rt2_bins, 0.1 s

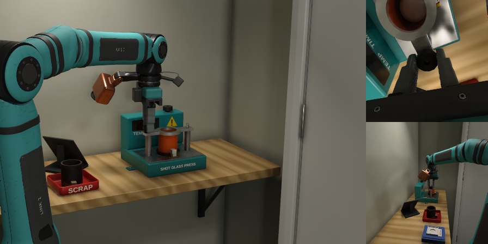R 517 -69 131, 0 0 -100, -78 -62 0, 28. Camera -1045 -707 573, 92 31 -25, 33 -94 2

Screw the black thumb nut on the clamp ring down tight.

0 128 128 128 128 128 86 216
